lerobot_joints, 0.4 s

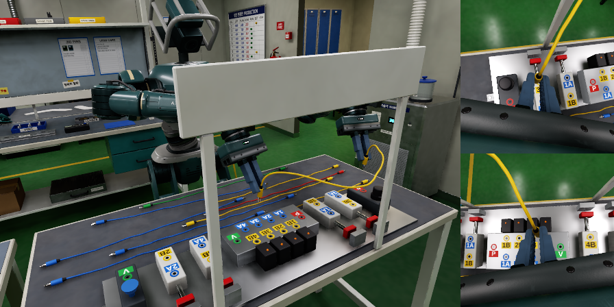R joints 98 20 -99 79 70 -64 56, 638 -53 201, 56 10 -82, 18 -98 0, 9. L joints 59 41 -34 80 59 -82 -1, 638 310 198, 53 -20 -83, -35 -94 0, 10. Torso joints 380. Base. Camera 1161 -384 530, -83 42 -36, 46 89 -4
{"right_j1.pos": 98.2, "right_j2.pos": 20.1, "right_j3.pos": -99.1, "right_j4.pos": 79.3, "right_j5.pos": 70.3, "right_j6.pos": -63.5, "right_j7.pos": 55.9, "right_grip.pos": 8, "left_j1.pos": 58.8, "left_j2.pos": 41.3, "left_j3.pos": -33.6, "left_j4.pos": 80.2, "left_j5.pos": 58.5, "left_j6.pos": -82.4, "left_j7.pos": -1.2, "left_grip.pos": 10, "t1.pos": 380.1, "forward.pos": 0.0, "left.pos": 0.0, "turn_left.pos": 0.0}

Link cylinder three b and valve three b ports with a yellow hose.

{"right_j1.pos": 91.0, "right_j2.pos": 17.0, "right_j3.pos": -104.9, "right_j4.pos": 81.4, "right_j5.pos": 51.6, "right_j6.pos": -55.7, "right_j7.pos": 72.0, "right_grip.pos": 0, "left_j1.pos": 45.2, "left_j2.pos": 41.3, "left_j3.pos": -33.0, "left_j4.pos": 86.0, "left_j5.pos": 52.7, "left_j6.pos": -65.9, "left_j7.pos": 1.8, "left_grip.pos": 0, "t1.pos": 380.9, "forward.pos": 0.0, "left.pos": 0.0, "turn_left.pos": 0.0}
